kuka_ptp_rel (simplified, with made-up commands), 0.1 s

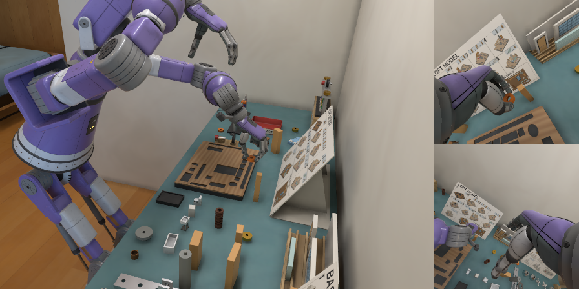R joints 140 20 -61 95 79 -115 69, 462 -26 1304, 0 0 -100, 100 0 0, 96, tips 15 -12 123, 21 106 124, 4 106 125, -13 107 122. L joints 100 34 -77 100 43 -81 68, 587 87 953, 0 0 -100, -100 -5 0, 18, tips 15 -31 124, 24 -65 125, 5 -63 124, -11 -44 55. Torso joints 432. Base. Camera 721 -963 1552, -21 86 -47, 96 27 6

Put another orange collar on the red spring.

R: PTP_REL {A1 0.08, A2 0.01, A3 0.03, A4 -0.10, A5 0.00, A6 -0.02, A7 -0.09}
L: PTP_REL {A1 -0.47, A2 4.51, A3 0.42, A4 2.50, A5 0.93, A6 1.15, A7 -0.76}
L: GRIP(2.9)
